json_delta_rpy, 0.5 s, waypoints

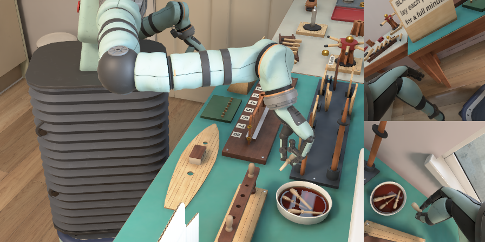R 397 -635 161, -21 -4 -98, 70 -71 -13, 1, tips 13 30 104, 13 50 105, 6 37 59. L 292 143 -20, -23 -13 -96, -97 9 22, 81, tips 13 10 103, 18 -89 104, 3 -90 105. Base. Camera 116 -1398 764, 7 84 -54, 100 -9 -1

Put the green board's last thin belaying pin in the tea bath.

{"right": {"position": {"x": 31.8, "y": 34.8, "z": -8.0}, "rotation": {"roll": 2.2, "pitch": 1.6, "yaw": 20.7}, "grip": 0.00, "thumb": {"thumb_x": 0.7, "thumb_y": 3.9, "thumb_z": -1.4}, "index": {"index_x": 0.6, "index_y": -3.8, "index_z": -1.1}, "middle": {"middle_x": 0.0, "middle_y": 0.0, "middle_z": -0.2}}, "left": {"position": {"x": 0.3, "y": 0.1, "z": -0.1}, "rotation": {"roll": 0.2, "pitch": 0.1, "yaw": 0.0}}, "base": {"forward": 0.0, "left": -0.1, "turn_left": 0.0}}
